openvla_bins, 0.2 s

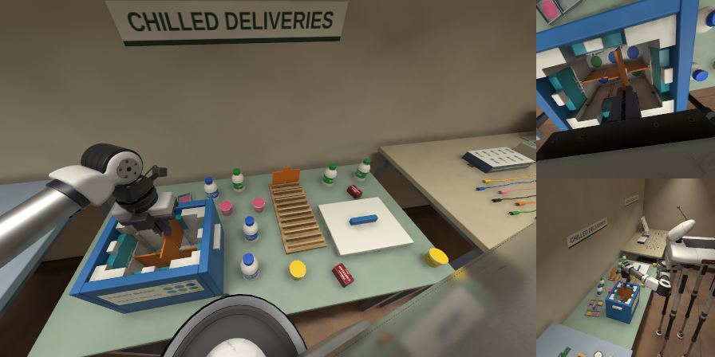R -271 137 468, 0 72 69, 99 -11 12, 3. Base. Camera 660, 0 -72 -70

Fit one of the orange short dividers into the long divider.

128 130 131 128 128 128 1 128 128 128
